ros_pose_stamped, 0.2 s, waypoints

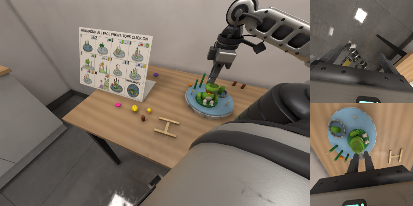R 245 -467 155, 0 1 -100, -54 84 1, 18. L 380 310 132, 0 0 -100, 70 -71 0, 110. Base. Head -40 47. Camera 102 -51 407, 53 -44 -73, -64 -77 0
right_pose: {position: {x: 0.2450, y: -0.4673, z: 0.1547}, orientation: {x: 0.283, y: -0.959, z: -0.003, w: 0.000}}
right_gripper: {position: 0.0182}
left_pose: {position: {x: 0.3800, y: 0.3103, z: 0.1324}, orientation: {x: 0.925, y: 0.379, z: 0.002, w: 0.001}}
left_gripper: {position: 0.1100}
base: {forward: 0.0000, left: 0.0000, turn_left: 0.000}
head: {pan: -0.690, tilt: 0.812}

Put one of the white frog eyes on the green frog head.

right_pose: {position: {x: 0.2443, y: -0.4706, z: 0.1513}, orientation: {x: 0.273, y: -0.962, z: -0.001, w: 0.003}}
right_gripper: {position: 0.0081}
left_pose: {position: {x: 0.3801, y: 0.3104, z: 0.1327}, orientation: {x: 0.925, y: 0.379, z: 0.002, w: 0.001}}
